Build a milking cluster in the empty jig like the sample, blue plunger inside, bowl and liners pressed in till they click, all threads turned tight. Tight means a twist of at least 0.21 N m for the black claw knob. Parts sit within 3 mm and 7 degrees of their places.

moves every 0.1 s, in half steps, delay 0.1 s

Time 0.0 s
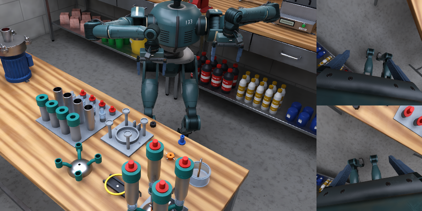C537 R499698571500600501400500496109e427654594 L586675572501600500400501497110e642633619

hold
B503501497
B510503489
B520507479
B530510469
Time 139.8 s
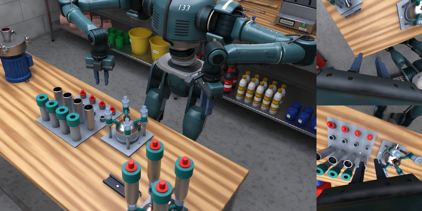C537 R441685528501600499599499487028e403622596 L547663460500600500472500596038e621610475

R404512531
R406516529500500500520
R406520529
R406522529
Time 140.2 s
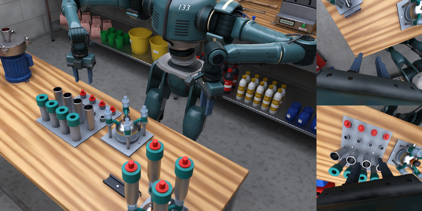C537 R420688534502600500599498487056e403622608 L547663460500600500472501596038e621610475

R407524528
R410530529
R412538527
R426542523
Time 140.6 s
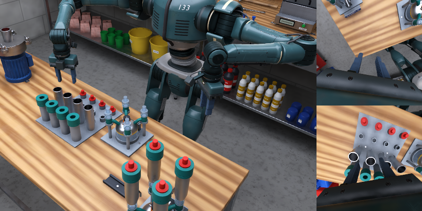C537 R402693539502600500599498487056e404623614 L547663460500600500472501596038e621610475

R450544517
R473534508
R491516502
hold
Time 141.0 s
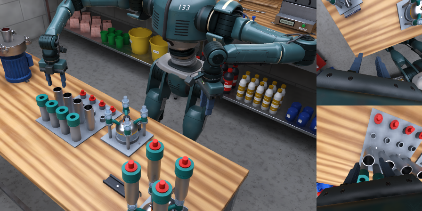C537 R390702543502600500599498487056e404625614 L547663460500600500472501596038e621610475

R500500500
hold
R500508500
R500520500501498502500
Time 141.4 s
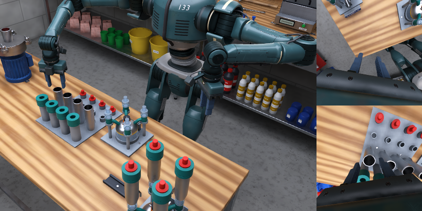C537 R390702543501600500599499487056e404625614 L547663460500600500472501596038e621610474

R500530500
R502536499
R502536499
R500534500
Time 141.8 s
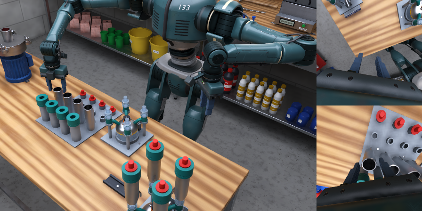C537 R390710543501600500599499488056e404628612 L547663460500600500472501596038e621610475

R497524500
R500512500
hold
hold
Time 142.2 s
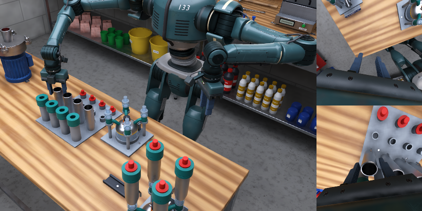C537 R390714543500600500599500488056e404629611 L547663460500600500472501596038e621610474

R500500500500500500460
R500500500500500500460
R500500500500500500460
R500500500500500500460
R500500500500500500490
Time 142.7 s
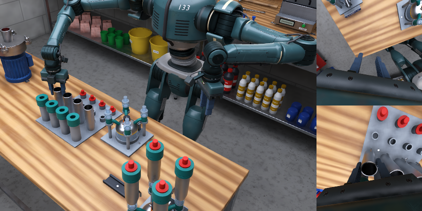C537 R390714543500600500599500488041e404629611 L547663460500600500472501596038e621610475

R500500500500500500490
R500500500500500500490
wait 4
R500472500e498480507
R500442500
R500414497498494501500
